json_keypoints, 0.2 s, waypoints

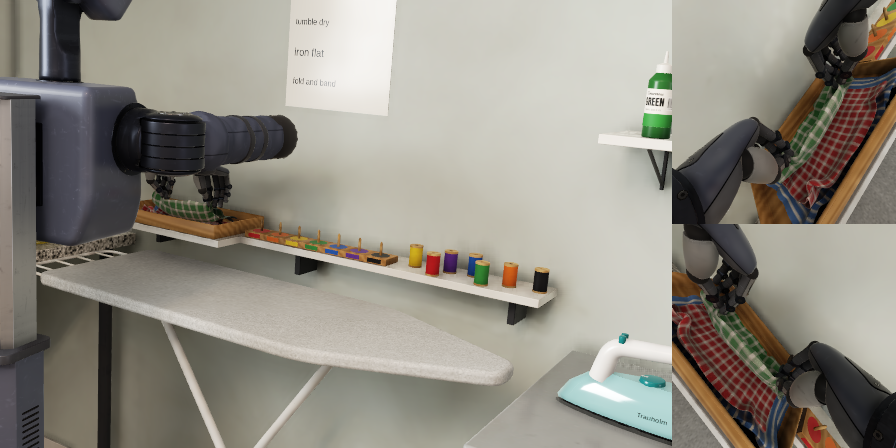R 661 46 1041, 23 -5 -97, 97 15 22, 0, tips 18 50 120, 21 60 127, 4 50 123, -13 50 122, -28 51 110. L 693 213 1041, 22 -4 -97, -80 57 -20, 0, tips 16 -51 120, 24 -57 126, 5 -54 124, -13 -49 122, -28 -52 110. Base. Camera -1102 -988 1403, 92 35 -19, 37 -93 7
{"right": {"points": [634.5, 52.0, 1157.7, 651.8, 44.7, 1038.7, 671.1, 47.7, 1043.1], "thumb": [17.5, 50.5, 120.3], "index": [21.5, 60.0, 126.8], "middle": [3.7, 50.0, 123.0], "ring": [-12.7, 49.6, 121.8], "little": [-28.0, 51.4, 109.6]}, "left": {"points": [667.0, 217.9, 1158.2, 685.3, 218.3, 1039.2, 701.3, 207.0, 1043.3], "thumb": [16.0, -50.6, 120.0], "index": [23.5, -57.1, 125.8], "middle": [4.6, -53.6, 124.4], "ring": [-12.8, -49.3, 121.9], "little": [-27.7, -52.0, 109.5]}, "base": [0.0, 0.0, 0.000]}

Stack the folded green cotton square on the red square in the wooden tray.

{"right": {"points": [635.1, 52.2, 1151.2, 645.7, 46.4, 1031.4, 665.2, 49.3, 1034.7], "thumb": [20.5, 78.3, 102.1], "index": [18.9, 32.2, 114.5], "middle": [4.6, 44.1, 119.8], "little": [-27.9, 51.4, 109.6]}, "left": {"points": [666.7, 216.5, 1151.7, 678.8, 218.7, 1031.9, 694.9, 207.3, 1035.0], "thumb": [20.2, -77.9, 102.1], "index": [19.9, -34.0, 114.3], "middle": [4.7, -44.2, 119.4], "ring": [-12.8, -49.2, 121.9], "little": [-27.6, -51.9, 109.5]}}
